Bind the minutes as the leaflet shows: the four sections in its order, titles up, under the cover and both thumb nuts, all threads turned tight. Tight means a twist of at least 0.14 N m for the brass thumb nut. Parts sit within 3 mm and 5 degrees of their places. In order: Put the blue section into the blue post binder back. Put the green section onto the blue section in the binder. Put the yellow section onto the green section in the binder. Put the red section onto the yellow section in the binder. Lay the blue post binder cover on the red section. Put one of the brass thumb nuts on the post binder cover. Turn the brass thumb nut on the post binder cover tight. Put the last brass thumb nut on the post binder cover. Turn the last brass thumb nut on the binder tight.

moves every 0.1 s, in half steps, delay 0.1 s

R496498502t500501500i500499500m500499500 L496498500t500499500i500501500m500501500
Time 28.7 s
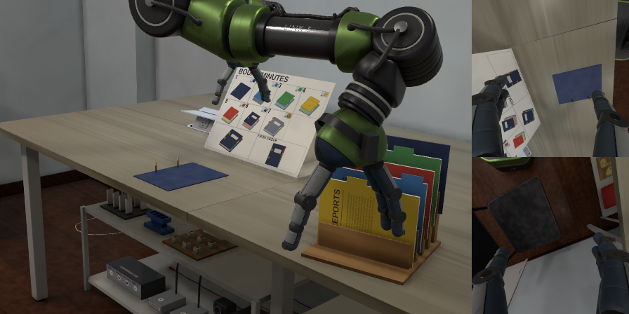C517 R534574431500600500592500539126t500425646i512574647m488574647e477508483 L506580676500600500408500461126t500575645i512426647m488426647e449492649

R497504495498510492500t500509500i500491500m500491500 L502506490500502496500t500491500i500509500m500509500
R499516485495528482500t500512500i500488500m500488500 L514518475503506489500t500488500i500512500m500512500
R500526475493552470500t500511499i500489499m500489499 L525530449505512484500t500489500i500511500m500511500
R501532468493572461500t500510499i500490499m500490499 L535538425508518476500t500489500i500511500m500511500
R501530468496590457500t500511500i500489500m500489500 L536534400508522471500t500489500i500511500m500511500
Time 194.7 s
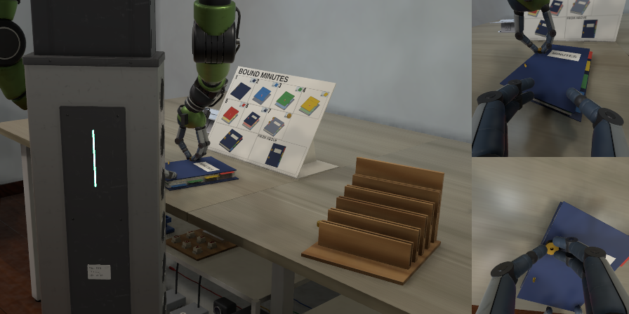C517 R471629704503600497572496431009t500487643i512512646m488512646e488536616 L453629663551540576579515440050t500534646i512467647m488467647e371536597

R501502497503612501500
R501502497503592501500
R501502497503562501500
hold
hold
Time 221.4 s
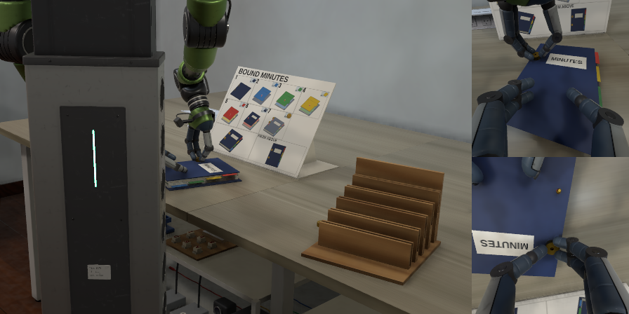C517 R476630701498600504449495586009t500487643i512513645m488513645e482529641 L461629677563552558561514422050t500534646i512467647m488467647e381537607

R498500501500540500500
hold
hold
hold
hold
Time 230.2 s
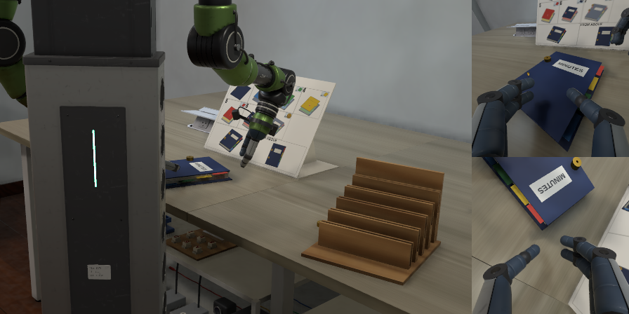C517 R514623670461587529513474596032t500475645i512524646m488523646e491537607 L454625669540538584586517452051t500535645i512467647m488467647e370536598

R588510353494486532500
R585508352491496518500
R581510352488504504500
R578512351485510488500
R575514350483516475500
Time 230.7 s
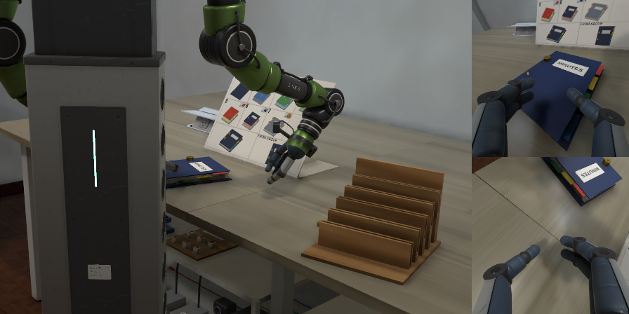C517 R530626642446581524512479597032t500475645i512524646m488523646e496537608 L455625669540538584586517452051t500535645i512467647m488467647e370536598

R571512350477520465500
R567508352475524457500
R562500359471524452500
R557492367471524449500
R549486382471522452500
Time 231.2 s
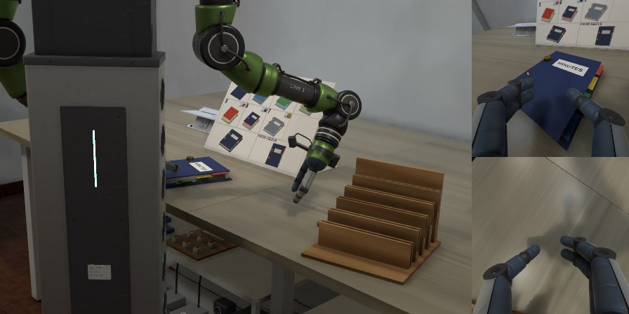C517 R545627611473595516523490597032t500475645i512524646m488523646e487537604 L454625669540538584586517452051t500535645i512467647m488467647e370536598

R541484397475520457500
R534486417478518462500
R525492435482514469500
R518496457486510478500
hold
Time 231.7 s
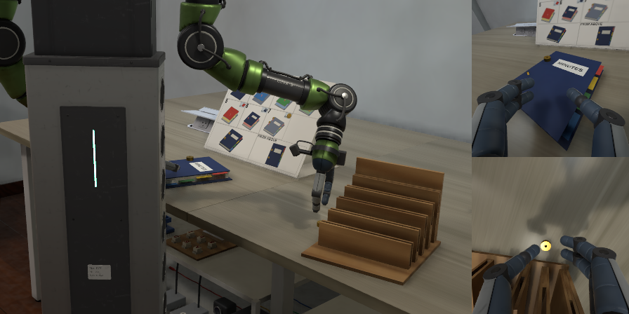C517 R552625595497600505532496594032t500475645i512524646m488523646e479536604 L454625669540538584586517452051t500535645i512467647m488467647e370536598

hold
R501498497499500498500
hold
hold
R497518499500498500500
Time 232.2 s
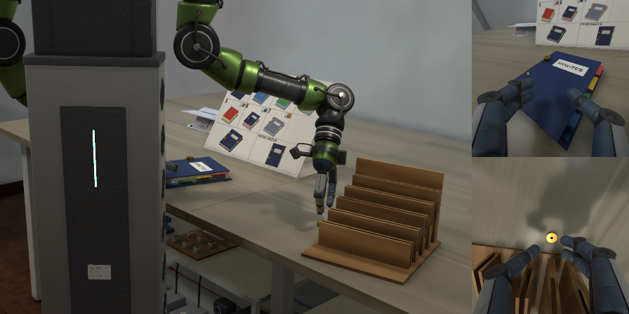C517 R553625593501600503534497594032t500475645i512524646m488523646e479536604 L454625669540538584586517452051t500535645i512467647m488467647e370536598

R498536501500496500500
R498548501
R500548500500496500500
R500542500
R499532498
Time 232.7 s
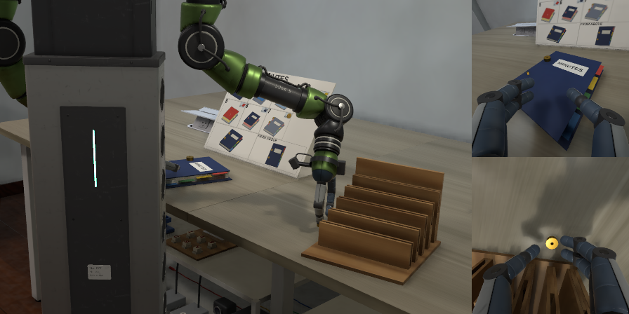C517 R553634593500600503531498595032t500475645i512524646m488523646e482537604 L454625669540538584586517452051t500535645i512467647m488467647e370536598

R500520500
hold
hold
hold
hold
Rt500504500i500496500m500496500
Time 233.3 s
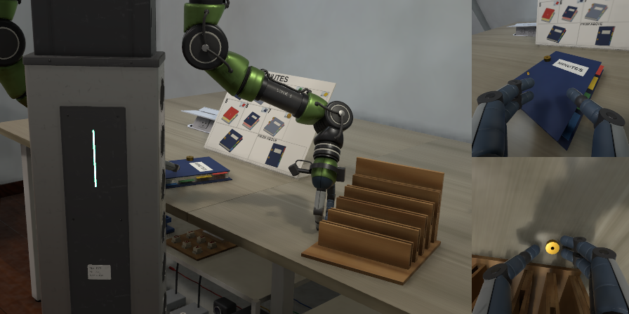C517 R553635593500600502531498595031t500475645i512524646m488523646e484537604 L454625669540538584586517452051t500535645i512467647m488467647e371536598

R497502499502502499500
Ri500495500m500496500
R497502499502504499500t500504500i500496500m500496500
Ri500496500m500496500
R500502500500504500500t500503500i500496500m500496500
Rt500503500i500495500m500495500
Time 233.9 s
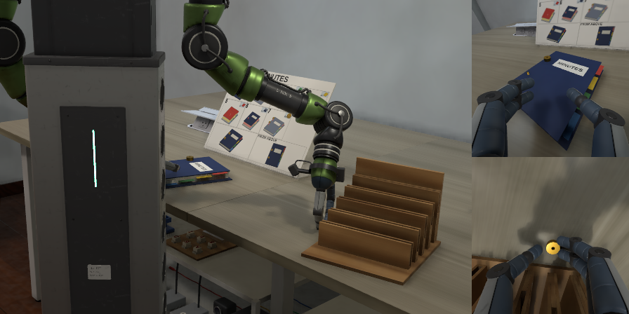C517 R553635593501600502533498594019t500481645i512517646m488517646e483537604 L454625669540538584586517452051t500535645i512467647m488467647e371536598

Rt500503501i500495500
Rt500503501i500495500m500495500
Rt500499500i500495500m500495500
Rt500501500i500499500m500499500
Rt500505498i500497498m500497498
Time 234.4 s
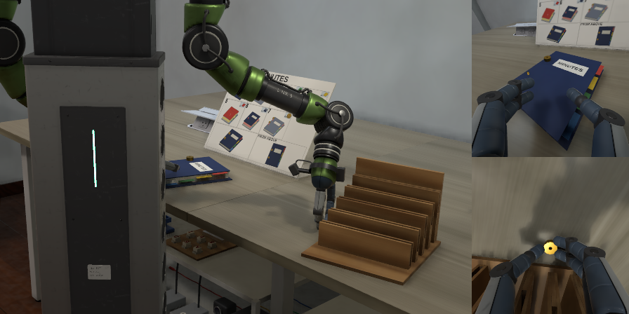C517 R553635593501600502534498594014t500482645i512512647m488512647e484537604 L454625669540538584586517452051t500535645i512467647m488467647e370536598

Rt500511496i500494497m500494497
R497496499t500514495i500491496m500491496
R498488501
R497480499t500511496i500490496
R498472501
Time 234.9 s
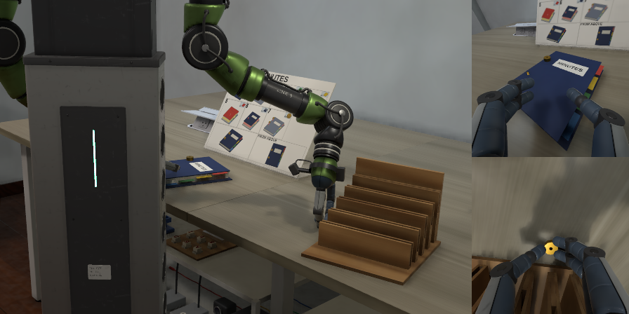C517 R553634593501600502534498594011t500484644i512512646m488512646e483537604 L454625669540538584586517452051t500535645i512467647m488467647e370536598

R499466498
R499462503501498502500
R491466523498484513500
R482476548492468524500
R471486578486446539500
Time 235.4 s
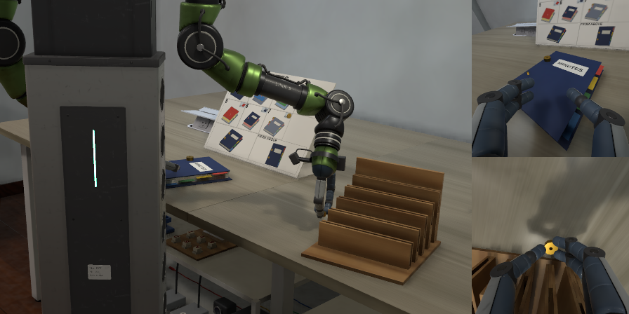C517 R552628596496600501528500596011t500484644i512512646m488512646e481537603 L454625669540538584586517452051t500535645i512467647m488467647e370536598

R459492603480430549500 L500500500
R447490620475416556500
R434486629470406559500
R423478633467400558500
R412472634468396555500
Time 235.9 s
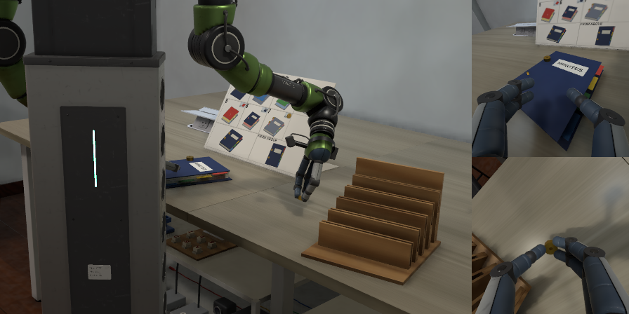C517 R541626618468591473470517594011t500484644i512512646m488512646e492537606 L455625669540538584586517452051t500535645i512467647m488467647e371536598

R403468630470392551500
R395466627475390551500
R388472622485386549500
R385480616493386547500
R383490608506386546500
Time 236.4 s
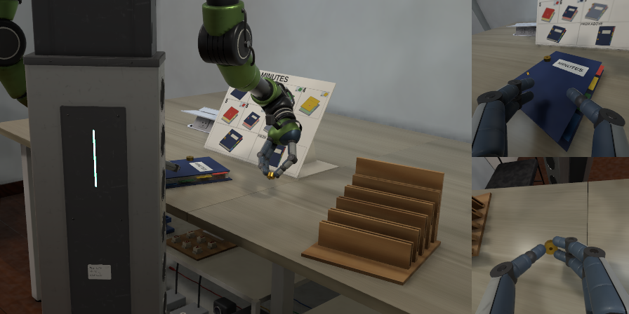C517 R522620643476573436410509544011t500484644i512512646m488512646e494536616 L454625669540538584586517452051t500535645i512467647m488467647e371536598

R383498604516388548500
R384504601525390552500
R384506599532392553500
R381504596538394555500
R378500595544394554500
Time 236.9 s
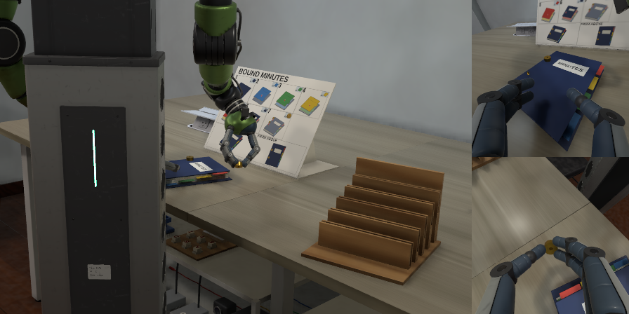C517 R501620663500579439408477470011t500484644i512512646m488512646e489536613 L454625669540538584586517452051t500535645i512467647m488467647e371536598

R374492595547396552500
R368484593551396550500
R364476589549398547500
R360474582549398542500
R361476575546404537500
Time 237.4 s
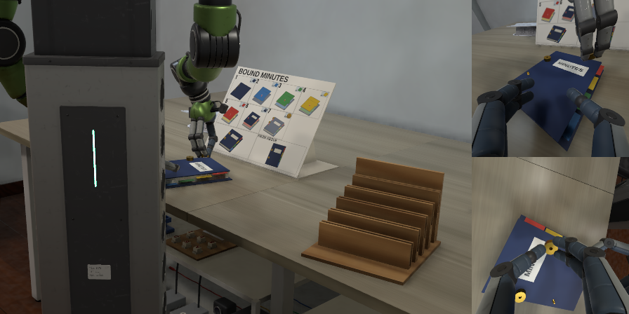C517 R476618682506595469460474412011t500484644i512512646m488512646e489537604 L454625669540538584586516452051t500535645i512467647m488467647e371536598

R369482564541410531500
R382494555535420524500
R399504544530430518500
R420518533523446513500
R442524523517460507500
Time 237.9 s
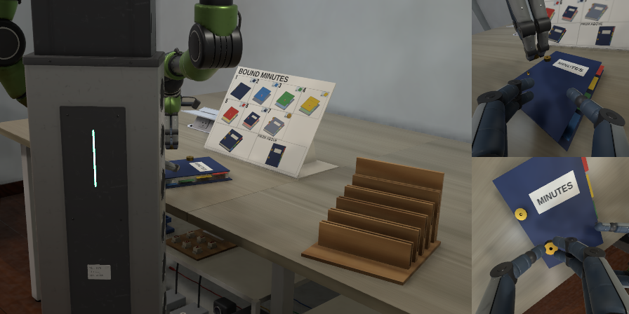C517 R453618693502600493515493401011t500484644i512512646m488512646e489537604 L454625669540538584586516452051t500535645i512467647m488467647e371536598

R466522513
R483512507505488502500
hold
hold
R499500498501500502500
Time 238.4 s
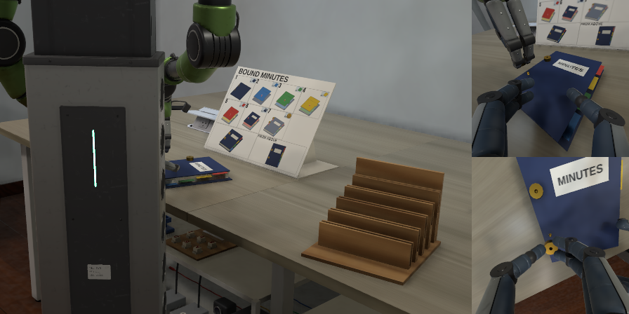C517 R449621696501600497525497403011t500484644i512512646m488512646e488537606 L454625669540538584586516452051t500535645i512467647m488467647e371536598

hold
hold
R504508498 L499508498
R506516499 L499514498
R509522500t500510497m500490496 L500520500
R510522502 L502520499
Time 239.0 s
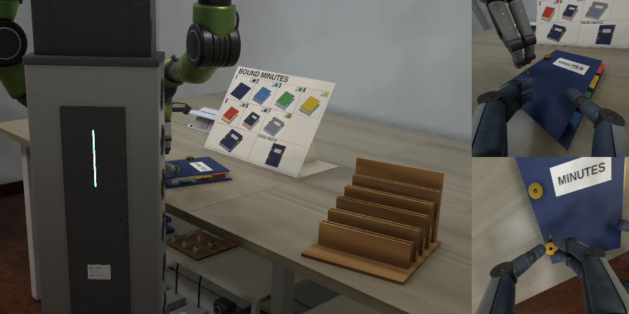C517 R450623696500600497525497403011t500484645i512512646m488512646e488537606 L454628669540538584586517452051t500535645i512467647m488467647e372537599

R509520500 L502520499
R507518501 L501516497
R505514497
R504510498 L497510499t500501501
R502508499
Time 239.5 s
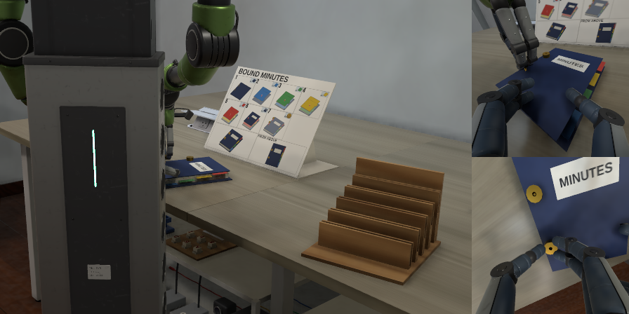C517 R451626696500600497525497403011t500484645i512512646m488511646e488537607 L455629669541537584586516451049t500533645i512467647m488467647e375537601

R500508500 Lt500502501
R500510500 Lt500503501
R500510500
R500508500 L496508500500498504500t500504501m500501500
hold
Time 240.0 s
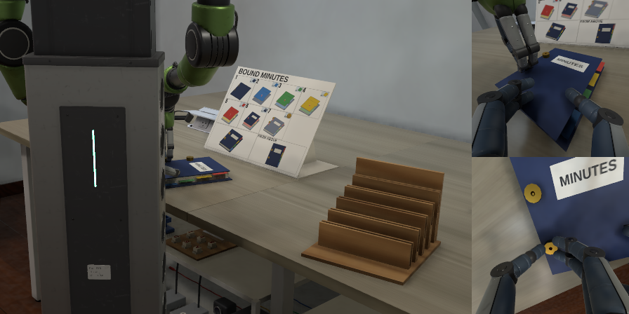C517 R451628696500600497525497403011t500484645i512512646m488511646e487537608 L455629669541537584586515451048t500532645i512467647m488467647e375537601

Lt500504501
Lt500504501
Lt500505501
hold
hold
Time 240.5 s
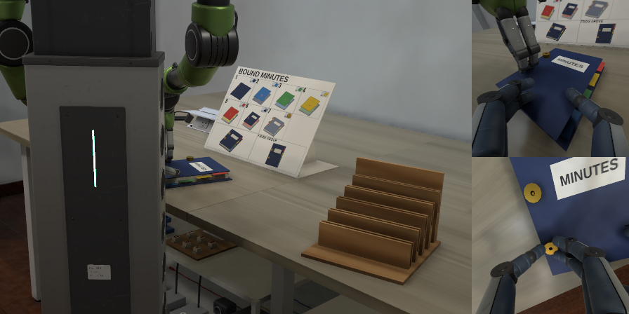C517 R451628696500600498525498403011t500484645i512512646m488511646e487537608 L455629669540537584586515452048t500533645i512467647m488467647e375537602

R502502499
R502506499 Lt500506501
hold
hold
Lt500506501
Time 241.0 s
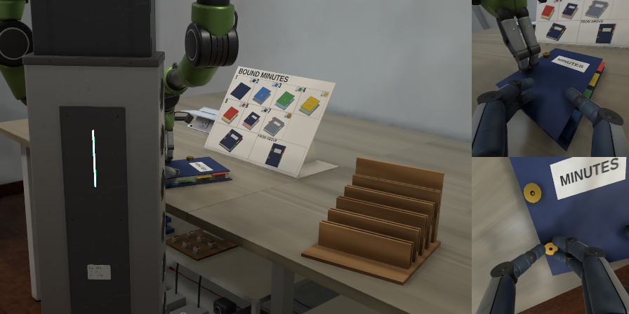C517 R451629696500600498525498403010t500484645i512512646m488511646e487537608 L455629669540537584586515452049t500533645i512467647m488467647e375537602

hold
Lt500507501
hold
hold
R502502499
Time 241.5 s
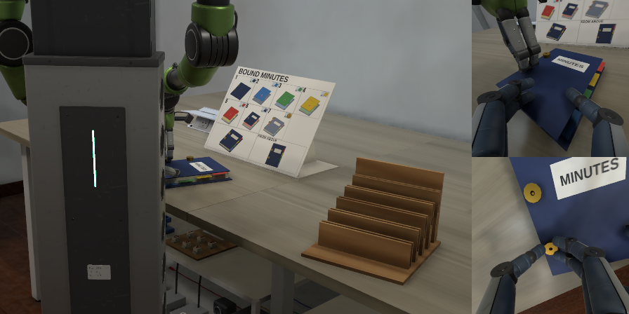C517 R451629696500600498525498403010t500484645i512512646m488511646e487537608 L455629669540537584586515452049t500533645i512467647m488467647e375537602

R502500499 Lt500507501
R500498500 Lt500508501
hold
hold
hold
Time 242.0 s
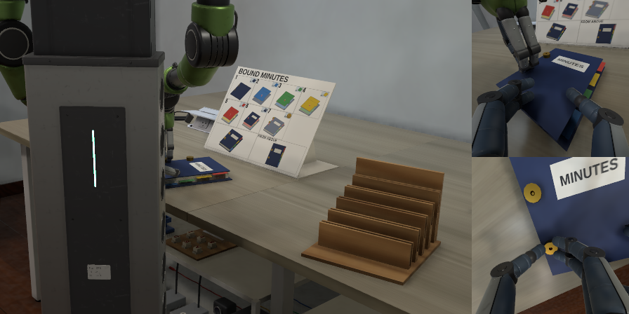C517 R451628696500600497525497403011t500484645i512512646m488511646e487537608 L455629669540537584586515452049t500533645i512467647m488467647e375537601

R502500499500530500500
R501500497500560500500 Lt500508501
R501500497500586500500
R501500497500608500500
R504500498500630500500m500492497
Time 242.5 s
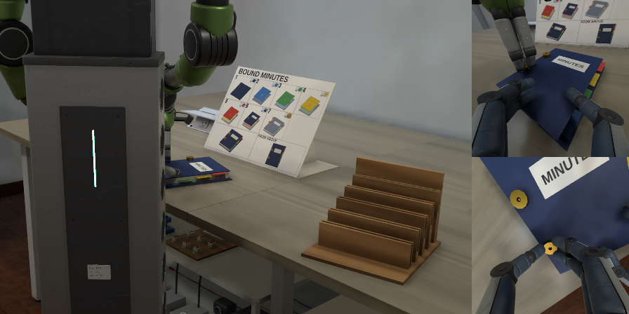C517 R451628695499600497488497401011t500483645i512511646m488511646e486537610 L455629669540537584586515452049t500534645i512467647m488467647e375537601

R504500498502646499500 Lt500509501
R504500498501656497500
R504500498501660497500
R504500498499660498500
R503500496499660498500
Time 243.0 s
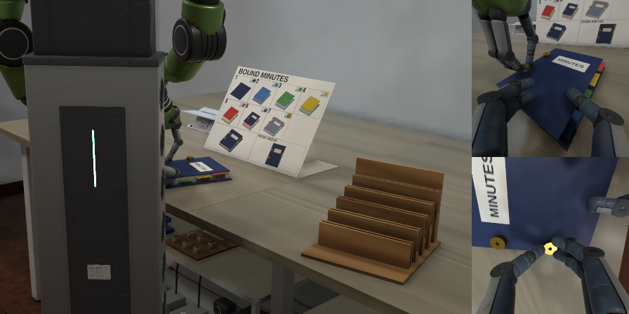C517 R451628695496600500409496458011t500483645i512511646m488511646e478535622 L455629669540537584586515452050t500534646i512467647m488467647e375537601

R503500496496660497500
R502500495496660497500
R502500495496660500500
R502500495496660500500
R502500495496660502500
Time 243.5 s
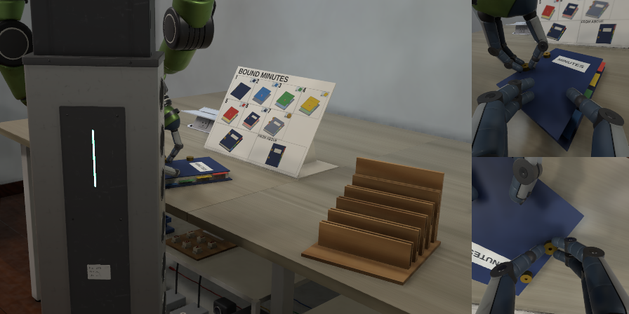C517 R451629695498600504427496568010t500483645i512511646m488511646e472529637 L455629669540537584586515452050t500534646i512467647m488467647e375537601

R502500495496658500500
R499500494496658502500
R500500496496658502500
R500500496497660504500
R498500496499660503500
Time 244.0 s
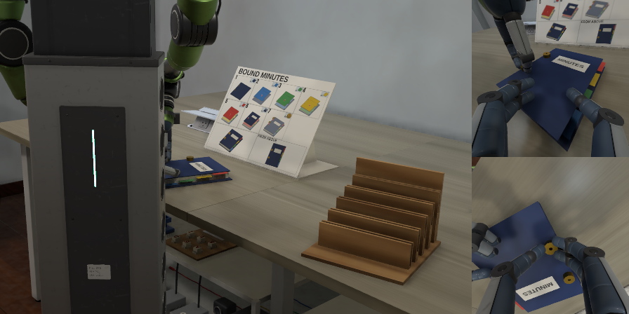C517 R451629695501600504525496597010t500484645i512511646m488511646e477529640 L455629669540537584586515452050t500534646i512467647m488467647e375537601

R498500496499660503500
R498500496499660503500
R499500498499660503500
R499500498500660504500
R499500498502660504500
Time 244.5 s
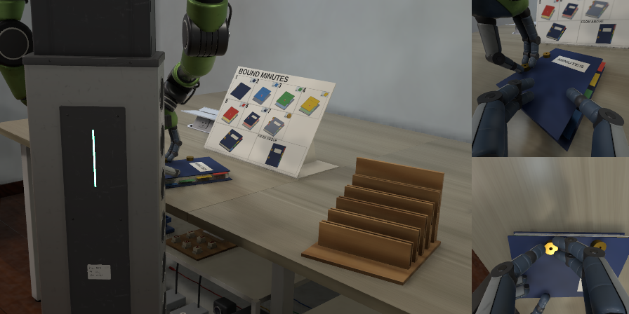C517 R451629695504600501594496534010t500484645i512512646m488512646e484534626 L455629669540537584586515452050t500534646i512467647m488467647e375537601

R499500498502658504500
R499498498501654502500
R500498500504642503500
R502500499503626501500
R501500497504612500500
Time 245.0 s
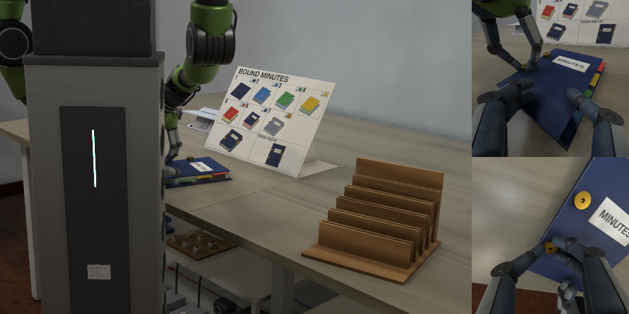C517 R451629695503600497579496439011t500484645i512511646m488511646e487537611 L455629669540537584586515452050t500534646i512467647m488467647e375537601

R500500500505588502500
R499498498505554502500
hold
hold
hold
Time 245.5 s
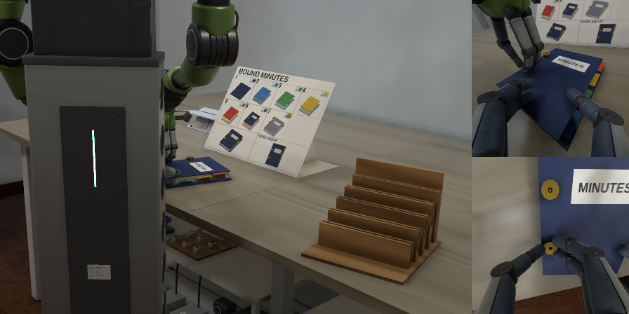C517 R451628695501600498550498414011t500484645i512511646m488511646e488537608 L455629669540537584586515452050t500534646i512467647m488467647e375537601

hold
R500500500500500500500
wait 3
R499498498t500506498i500496498m500496498
R499496498502494499500t500501500i500499500m500499500
R499496498501474497500t500498500i500501500m500501500
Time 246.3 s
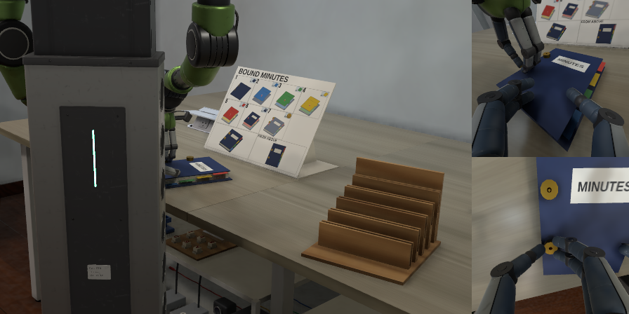C517 R451628695501600497550498413012t500483645i512512646m488512646e488537608 L455629669540537584586515452050t500534646i512467647m488467647e375537601

R501496497501450497500t500497500i500502500m500503500
R499498498500420500500t500496500i500504500m500504500
R500498500500400500500t500494500i500508500m500508500
R498498501501382502500t500495500m500507500
R498498501501364502500t500498500
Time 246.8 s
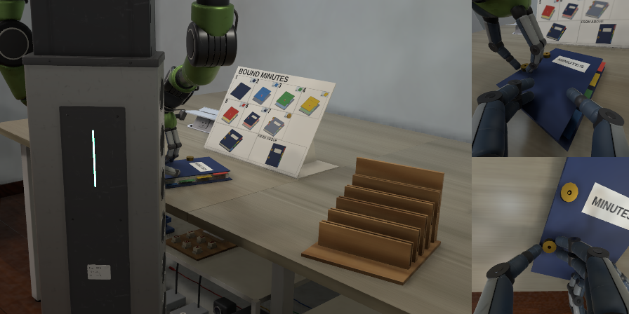C517 R451628695503600498585496448026t500476646i512519647m488519646e487537612 L455629669540537584586515452050t500534646i512467647m488467647e375537601

R498498501502350504500t500501500m500503500
R498498501500340504500
R500498500499336503500
R502498499498334501500 Lt500508500
R504498498498334501500
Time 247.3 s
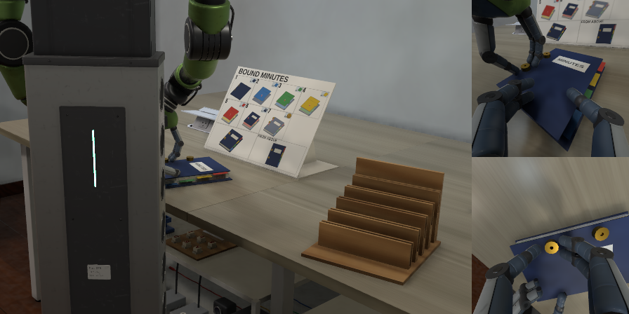C517 R451628695502600503581496558027t500477646i512522647m488521646e483534627 L455629669540537584586515452050t500534645i512467647m488467647e375537601

R504496498497336499500
R503496496497336499500
R503496496498336496500 Lt500508501
R504498498498334496500
R505498497498334496500
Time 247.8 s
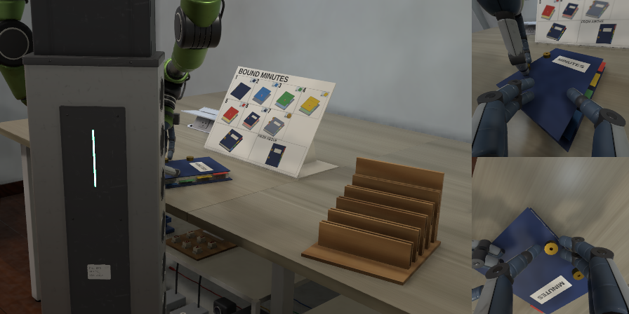C517 R451628695499600504496496600027t500477646i512522647m488522646e476529640 L455629669540537584586515452050t500535645i512467647m488467647e375537601

R504498500498334496500
R504498500500336496500
R503498501501336497500 Lt500507502
R504500500501336497500
R504500500501334497500
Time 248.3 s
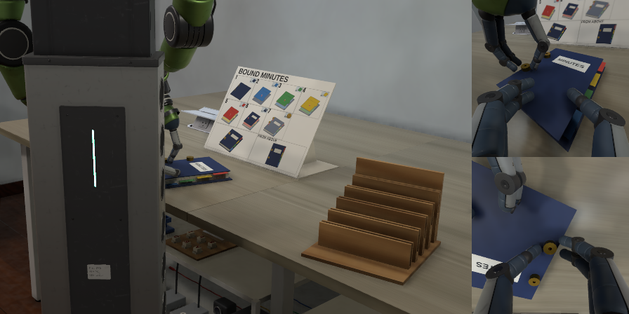C517 R451628695496600500405496530027t500477646i512522647m488522646e473530635 L455629669540537584586515452050t500535646i512467647m488467647e375537601

R503498501503334496500 Lt500507501
R503498501504334498500
R503498501504334498500
R503498501504336500500
R501498502504338500500
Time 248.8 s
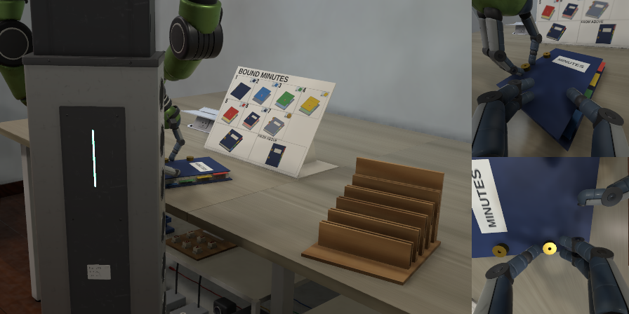C517 R451628695497600497424496436027t500477646i512522647m488522646e480535619 L455629669540537584586515452050t500534646i512467647m488467647e375537601

R501498502504344500500 Lt500507500
R501498502505360502500
R499498503504378503500
R499498503504396503500
R500496504505426502500 Lt500506501
